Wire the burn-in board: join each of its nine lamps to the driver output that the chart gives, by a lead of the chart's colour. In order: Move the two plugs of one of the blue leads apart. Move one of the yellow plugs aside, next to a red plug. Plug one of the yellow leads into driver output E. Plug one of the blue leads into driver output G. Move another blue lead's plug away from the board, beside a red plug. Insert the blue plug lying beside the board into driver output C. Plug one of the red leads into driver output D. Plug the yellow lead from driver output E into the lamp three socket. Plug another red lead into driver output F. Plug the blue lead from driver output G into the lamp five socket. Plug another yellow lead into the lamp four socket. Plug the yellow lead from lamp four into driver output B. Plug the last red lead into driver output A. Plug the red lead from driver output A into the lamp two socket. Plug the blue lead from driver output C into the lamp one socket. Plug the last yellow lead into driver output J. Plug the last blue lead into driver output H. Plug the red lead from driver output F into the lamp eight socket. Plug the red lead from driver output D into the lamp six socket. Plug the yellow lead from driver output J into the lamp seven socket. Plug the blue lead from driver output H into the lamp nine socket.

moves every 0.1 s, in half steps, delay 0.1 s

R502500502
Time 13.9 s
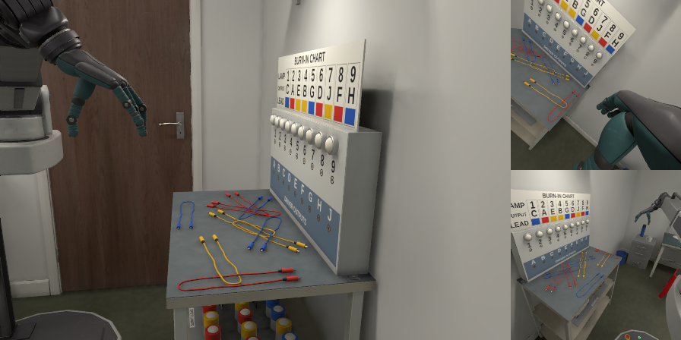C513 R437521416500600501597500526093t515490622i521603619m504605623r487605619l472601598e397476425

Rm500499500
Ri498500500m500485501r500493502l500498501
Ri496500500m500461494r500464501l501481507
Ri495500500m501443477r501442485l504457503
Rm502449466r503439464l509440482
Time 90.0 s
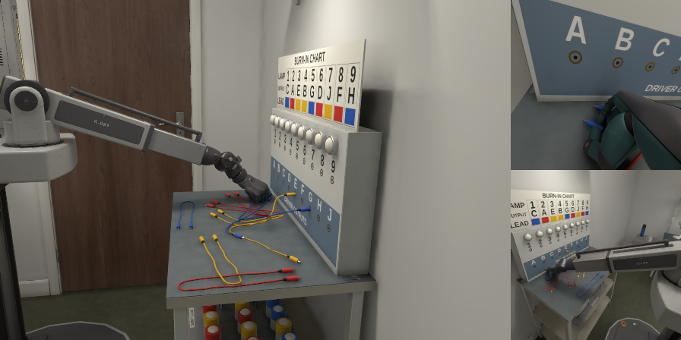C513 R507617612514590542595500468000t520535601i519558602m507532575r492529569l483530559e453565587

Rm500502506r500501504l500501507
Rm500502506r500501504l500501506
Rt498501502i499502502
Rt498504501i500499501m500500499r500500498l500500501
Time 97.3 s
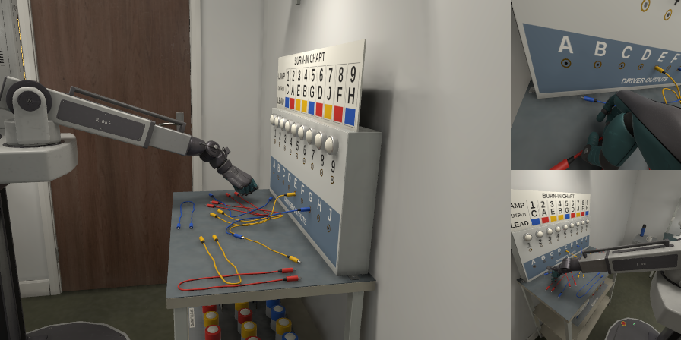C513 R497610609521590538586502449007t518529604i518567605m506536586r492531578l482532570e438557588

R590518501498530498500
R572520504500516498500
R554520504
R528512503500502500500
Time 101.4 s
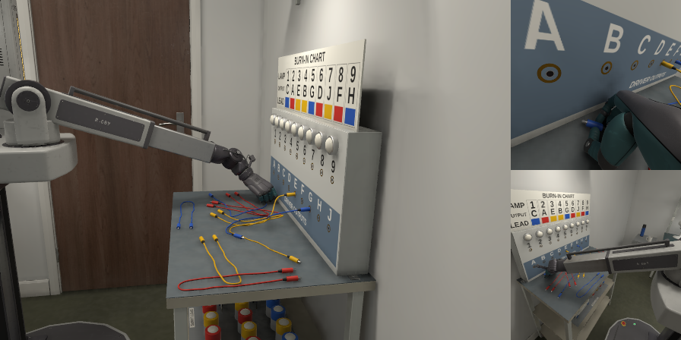C513 R516617609529590532574499433000t520537602i519560603m507533577r492530570l483531562e459565598

Rm500499496r500499496
hold
Rt499507498m500500497r499500496l500500498
R502502500
R502498498t499509496i501492496m500500498
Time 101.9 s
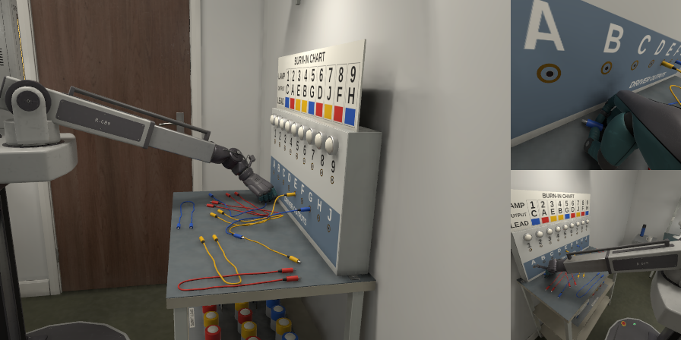C513 R516617609529590532574500433000t520537602i519559603m507532572r492528566l483531558e459565598

R504496498t499510495i501491496
R504486498i502491496
R502474500t500507497i501494498
R500476500t500504498i501497499r500500498
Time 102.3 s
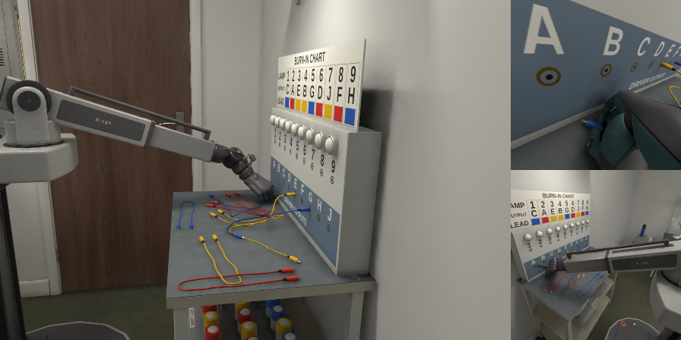C513 R517616609529590532574500433000t518537604i519558603m507532570r492529564l483531557e459564598

hold
hold
R498498496r500501499
R482488489502504500500t500507496i501494496m500500501l501500501
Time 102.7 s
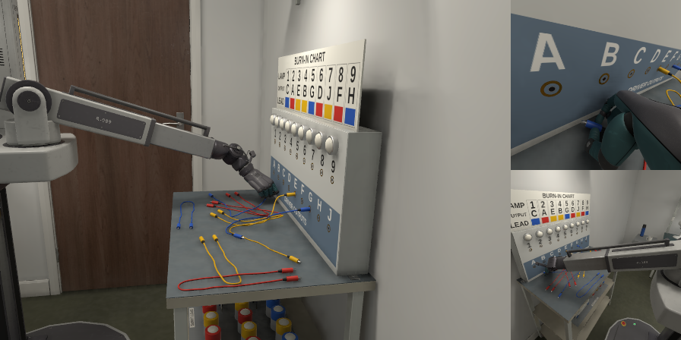C513 R517613610529590532574500433000t518537604i519559604m507532570r492528564l483531556e459561598

R465478479504510498500t500509495i501492495
R465464459506526496500
R476452441508542492500i501492496m500500499
R488444426508554490500t501511494i502490495
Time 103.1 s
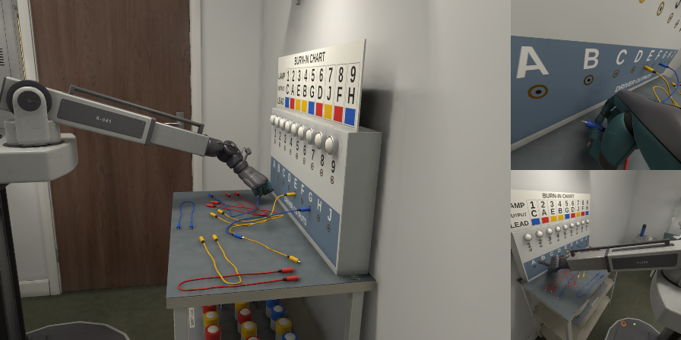C513 R511608605534589531567500426000t518537604i519559603m507532571r492529564l483531557e453557595

R497444422506560490500t501513492i502489493
R512450430504556490500t502515491i503487492
R528460447504546490500t502517489i501486491
R541476471502528494500t503519487i501486490
